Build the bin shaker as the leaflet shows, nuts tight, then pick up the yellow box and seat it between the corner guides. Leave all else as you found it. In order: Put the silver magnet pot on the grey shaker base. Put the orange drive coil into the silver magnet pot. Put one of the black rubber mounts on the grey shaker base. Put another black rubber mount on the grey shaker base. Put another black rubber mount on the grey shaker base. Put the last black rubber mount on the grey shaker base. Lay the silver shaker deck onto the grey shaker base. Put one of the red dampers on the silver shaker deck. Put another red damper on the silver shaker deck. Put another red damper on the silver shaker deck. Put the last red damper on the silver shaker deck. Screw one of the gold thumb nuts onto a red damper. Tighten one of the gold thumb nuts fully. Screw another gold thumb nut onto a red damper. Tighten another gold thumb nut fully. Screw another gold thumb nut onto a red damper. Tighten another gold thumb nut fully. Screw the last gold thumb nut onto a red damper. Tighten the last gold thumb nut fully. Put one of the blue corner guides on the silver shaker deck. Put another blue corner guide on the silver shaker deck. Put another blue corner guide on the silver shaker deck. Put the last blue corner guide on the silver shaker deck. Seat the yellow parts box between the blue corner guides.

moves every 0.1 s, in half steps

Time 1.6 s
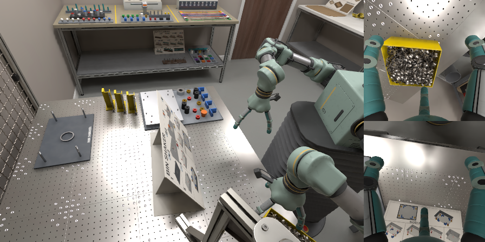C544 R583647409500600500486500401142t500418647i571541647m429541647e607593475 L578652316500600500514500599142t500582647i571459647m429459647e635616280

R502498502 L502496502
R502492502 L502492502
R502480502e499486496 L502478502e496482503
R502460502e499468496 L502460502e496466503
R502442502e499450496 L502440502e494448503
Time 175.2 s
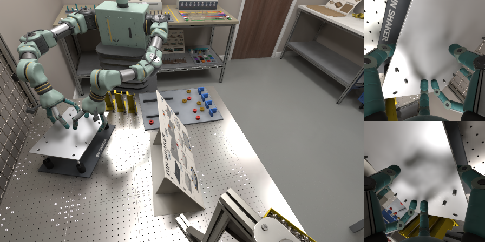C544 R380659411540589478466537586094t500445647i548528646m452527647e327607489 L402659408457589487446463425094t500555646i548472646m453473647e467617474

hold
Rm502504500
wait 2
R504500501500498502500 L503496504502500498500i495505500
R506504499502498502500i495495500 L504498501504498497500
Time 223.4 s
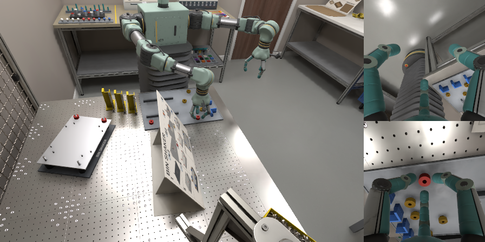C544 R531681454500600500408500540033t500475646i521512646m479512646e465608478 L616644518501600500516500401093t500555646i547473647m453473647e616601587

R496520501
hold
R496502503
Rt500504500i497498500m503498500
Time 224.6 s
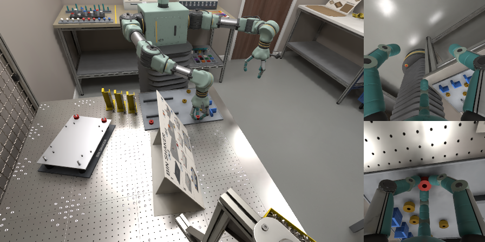C544 R531683454500600499408500540018t500484646i515509646m485509646e465610478 L616644518501600500516500401093t500555646i547473647m453473647e616601587

hold
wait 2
R494496501
hold
hold
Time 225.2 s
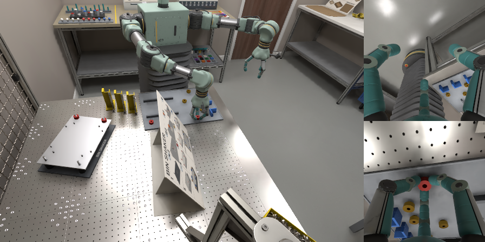C544 R530683453500600499408500540018t500484646i515509646m485509646e465609478 L616644518501600500516500401093t500555646i547473647m453473647e616601587

hold
hold
R492478514
R482454524
R464424534
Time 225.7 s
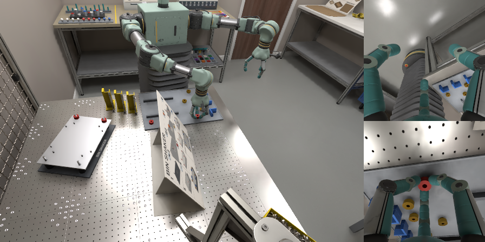C544 R530680455500600499408500540018t500484646i515509646m485509646e463608477 L616644518501600500516500401093t500555646i547473647m453473647e616601587

R444404539500502500500
R422398538
R404402531502504500500
R390412519502504500500
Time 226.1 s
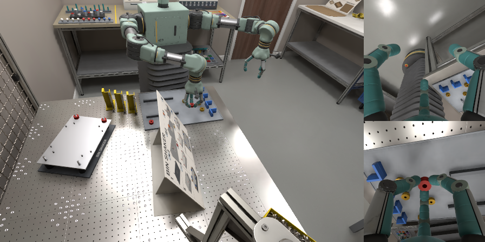C544 R519665461500600499409501541018t500484646i515509646m485509646e449596472 L616644518501600500516500401093t500555646i547473647m453473647e616601587

R380420511502504500500
R372430504502504500500
R369438499502504502500
R366446493500504502500
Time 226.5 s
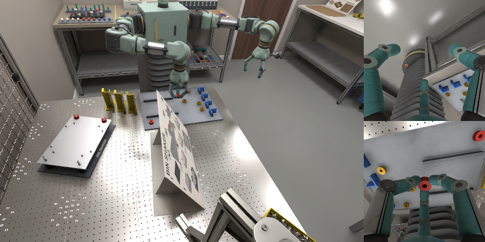C544 R499653462501600499410501543018t500484646i515509646m485509646e428588470 L616644518501600500516500401093t500555646i547473647m453473647e616601587

R366452489500504502500
R362458484500504500500
R362464482502504500500
R361468478502504500500
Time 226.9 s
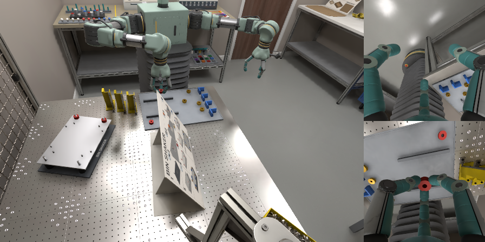C544 R477646460501600499411501545018t500484646i515509646m485509646e407584473 L616644518501600500516500401093t500555646i547473647m453473647e616601587

R363472476502504502500
R362476472500504502500
R364480471500504502500
R364484469500506502500
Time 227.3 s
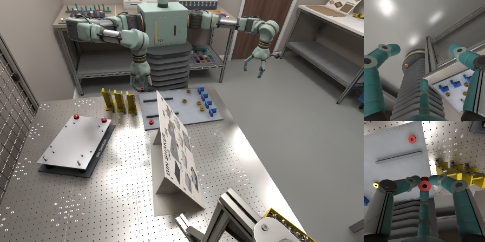C544 R454642456501600500412501548018t500484646i515509646m485509646e387582479 L616644518501600500516500401093t500555646i547473647m453473647e616601587

R363484465
R363488463500504500500
R364492461500504500500
R364496459500504500500
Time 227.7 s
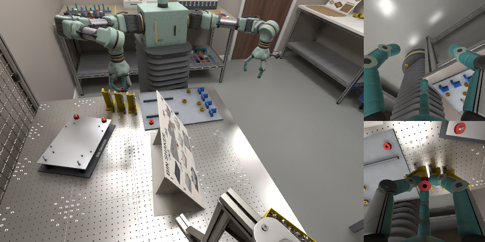C544 R434640451501600500413501549018t500484646i515509646m485509646e371584488 L616644518501600500516500401093t500555646i547473647m453473647e616601587

R365500457500504502500
R367502454498504502500
R368506452498504502500
R370512450500504500500
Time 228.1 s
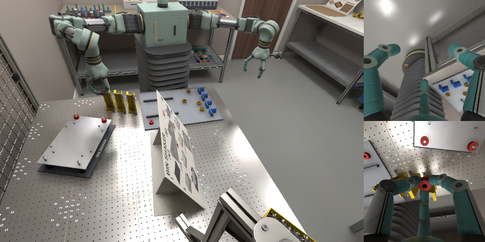C544 R409640443501600500414501552018t500484646i515509646m485509646e362586496 L616644518501600500516500401093t500555646i547473647m453473647e616601587

R372516447500504500500
R375522443500504500500
R378526438498506502500
R385536433
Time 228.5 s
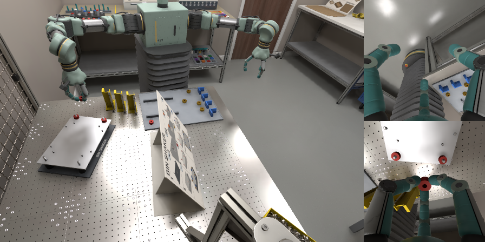C544 R388644433501600501416501554018t500484646i515509646m485509646e359589498 L616644518501600500516500401093t500555646i547473647m453473647e616601587

R393544429498504502500
R411558421
R429566420498504500500
R458564431
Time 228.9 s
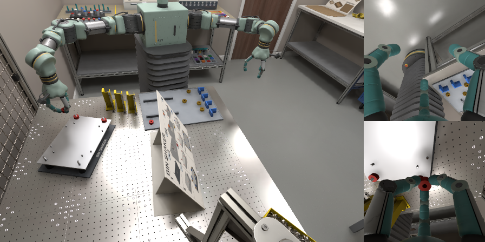C544 R372653421501600501417500556018t500484646i515509646m485509646e366592491 L616644518501600500516500401093t500555646i547473647m453473647e616601587

R482552449
R496532470
R502514487
hold
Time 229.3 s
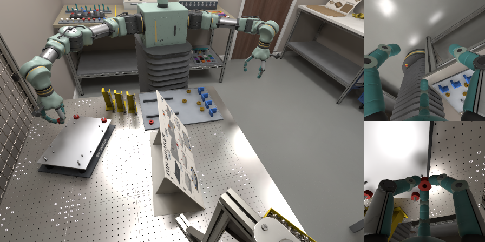C544 R369661414501600500417501556018t500484646i515509646m485509646e375596484 L616644518501600500516500401093t500555646i547473647m453473647e616601587

hold
hold
hold
hold
hold
